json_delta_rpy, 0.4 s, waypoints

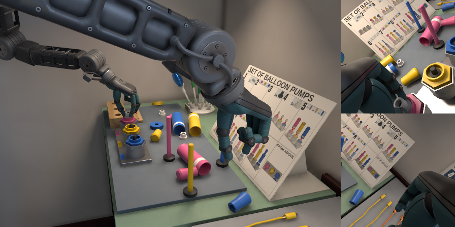R 524 -490 1014, -1 1 -100, 96 27 -1, 14, tips 15 26 124, 15 68 125, 7 43 74, -10 40 66. L 401 116 864, 7 -2 -100, -93 37 -7, 12, tips 15 -32 124, 23 -59 126, 6 -60 124, -10 -43 56. Base. Camera 282 -913 1285, 25 89 -38, 96 -27 -1

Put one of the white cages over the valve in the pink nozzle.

{"right": {"position": {"x": 1.0, "y": 0.0, "z": 0.6}, "thumb": {"thumb_x": 0.1, "thumb_y": -0.2, "thumb_z": 0.0}, "index": {"index_x": -0.1, "index_y": 0.1, "index_z": 0.0}, "ring": {"ring_x": 0.0, "ring_y": 0.3, "ring_z": -1.1}}, "left": {"position": {"x": 0.6, "y": 0.8, "z": 0.8}, "grip": 0.21, "thumb": {"thumb_x": 0.1, "thumb_y": 4.8, "thumb_z": 0.3}, "index": {"index_x": -0.2, "index_y": -4.4, "index_z": 0.2}, "middle": {"middle_x": 0.0, "middle_y": -4.2, "middle_z": 0.3}, "ring": {"ring_x": 0.0, "ring_y": 0.9, "ring_z": 0.0}}, "base": {"forward": 0.2, "left": 0.1, "turn_left": 0.0}}
